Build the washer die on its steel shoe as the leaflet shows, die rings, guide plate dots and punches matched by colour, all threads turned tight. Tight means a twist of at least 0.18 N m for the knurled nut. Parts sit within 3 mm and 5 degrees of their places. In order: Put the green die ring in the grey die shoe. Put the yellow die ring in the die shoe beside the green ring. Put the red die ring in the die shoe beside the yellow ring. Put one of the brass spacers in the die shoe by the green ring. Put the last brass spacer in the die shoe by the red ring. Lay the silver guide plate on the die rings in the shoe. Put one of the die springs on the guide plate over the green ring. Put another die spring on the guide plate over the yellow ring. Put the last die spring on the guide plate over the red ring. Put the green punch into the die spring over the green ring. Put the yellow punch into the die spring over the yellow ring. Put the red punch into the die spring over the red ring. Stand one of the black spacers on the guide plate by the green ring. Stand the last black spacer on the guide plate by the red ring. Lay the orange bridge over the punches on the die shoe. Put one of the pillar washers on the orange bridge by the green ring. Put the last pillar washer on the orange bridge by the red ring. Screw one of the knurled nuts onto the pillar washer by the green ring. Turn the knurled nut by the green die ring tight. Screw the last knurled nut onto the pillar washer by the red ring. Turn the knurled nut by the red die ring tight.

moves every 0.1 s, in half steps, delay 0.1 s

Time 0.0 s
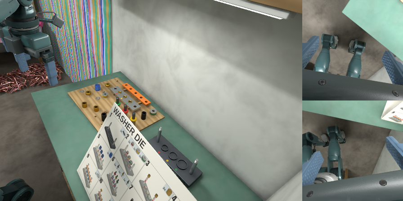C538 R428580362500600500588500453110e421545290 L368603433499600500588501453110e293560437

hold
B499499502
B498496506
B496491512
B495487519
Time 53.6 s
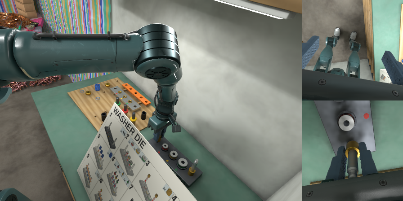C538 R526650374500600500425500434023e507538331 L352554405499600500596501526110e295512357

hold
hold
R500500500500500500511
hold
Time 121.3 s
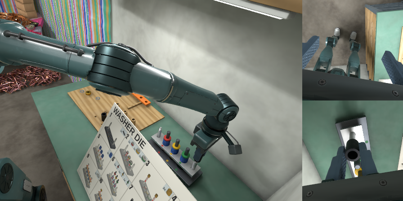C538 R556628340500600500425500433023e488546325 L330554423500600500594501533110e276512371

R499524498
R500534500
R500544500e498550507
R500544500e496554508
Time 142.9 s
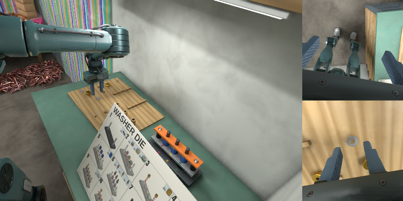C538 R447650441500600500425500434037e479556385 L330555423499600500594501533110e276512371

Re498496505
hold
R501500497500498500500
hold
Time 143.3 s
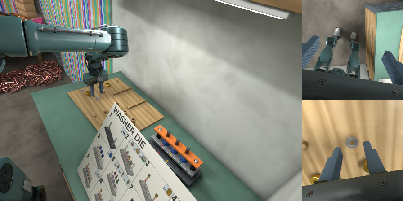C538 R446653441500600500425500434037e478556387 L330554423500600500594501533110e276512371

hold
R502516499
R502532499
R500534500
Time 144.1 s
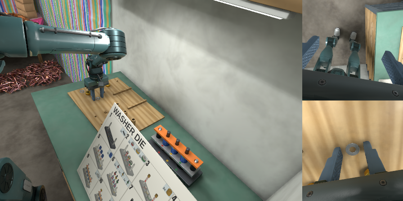C538 R447659441500600500425500433037e476559388 L330554423500600500594501533110e276512371

hold
hold
hold
hold
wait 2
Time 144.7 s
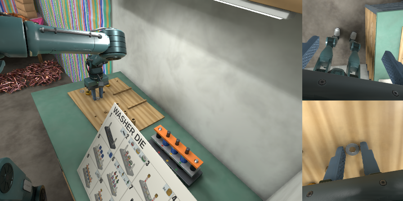C538 R447659441500600500425500434023e476559388 L330554423500600500594501533110e276512371

hold
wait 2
R502478499
R503448497
R513418489
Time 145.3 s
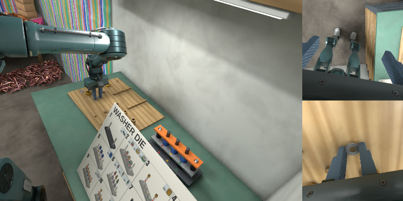C538 R447657441500600500425500433022e477559388 L330555423500600499594501533110e276512371

R524404477
R538408464
R550420453
R561432443
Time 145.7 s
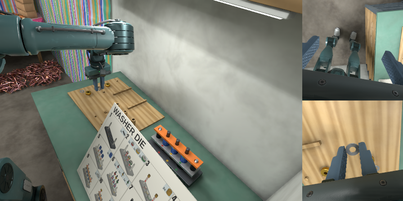C538 R452638437500600501425500434022e484549377 L330554423500600499594501533110e276512371

R567446437e526460415
R574462431
R577476427
R579488427
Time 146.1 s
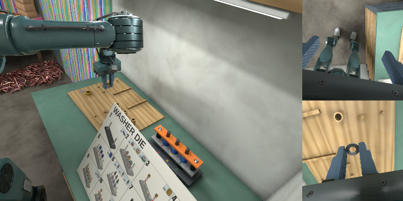C538 R466626423500600501425500433022e489540359 L330555423500600499594501533110e276512371

R579496429
R580500426e496474427
R580500426
R580500426
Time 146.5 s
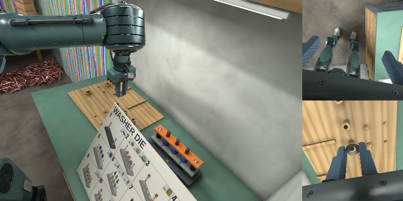C538 R484624407500600500425500433022e490532342 L330554423500600499594501533110e277512371

R580500426
R580500426e489490449
R580500426e489500449
R579500427e490502457
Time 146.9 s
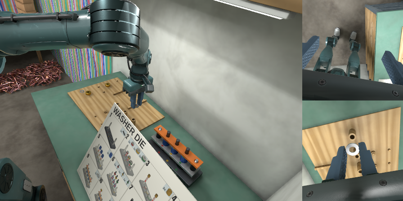C538 R501624391500600500425500434022e487528330 L330554423500600499594501533110e277512371

R579500427e491508461
R580500426e492512465
R580502424e494518470
R578502425
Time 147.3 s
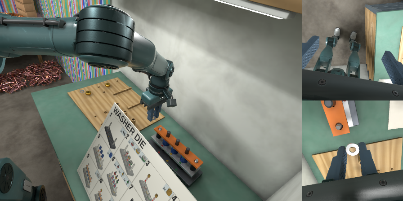C538 R519624375500600500425500434022e485530320 L330554423500600500594501533110e276512371

R579500427
R580502426
R580504426
R579506427
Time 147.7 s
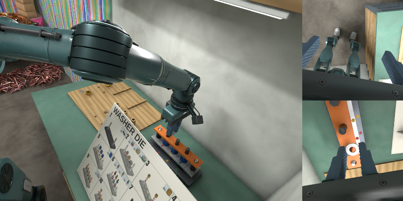C538 R534625361500600500425500434022e485535316 L330554423500600500594501533110e276512371

R577508429
R566512439
R552514453
R529508473
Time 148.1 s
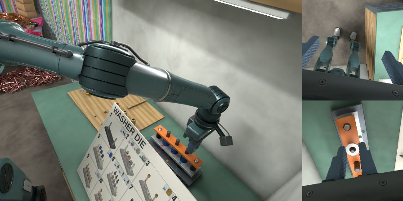C538 R552626344499600501425500434022e487544320 L330554423500600500594501533110e276512371

hold
hold
hold
R502514499
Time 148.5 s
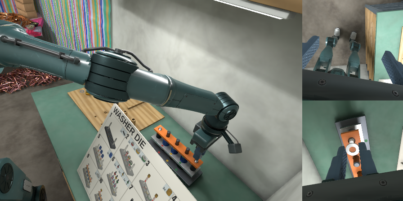C538 R556627340500600500425500433022e487547322 L330554423500600500594501533110e276512371

R504526499
R503526501
R501520502
R500512500
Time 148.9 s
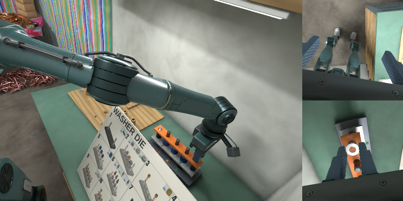C538 R556632340500600500425500433022e488551324 L330554423499600500594501533110e277512371

hold
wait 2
R500500500
R499502498
R499506498
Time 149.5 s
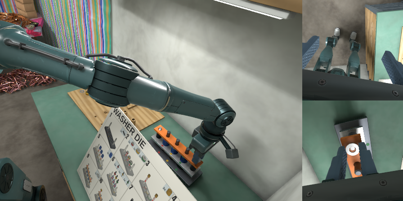C538 R556633340500600500425500433022e488552324 L330554423500600500594501533110e277512371

R500508500
R500508500
R500508500
R500510500
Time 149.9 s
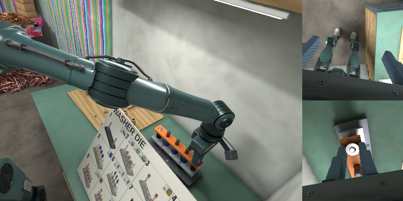C538 R556634340500600500425500433022e488553325 L330554423500600500594501533110e277512371

R500510500
hold
hold
hold
R500502500500500500512
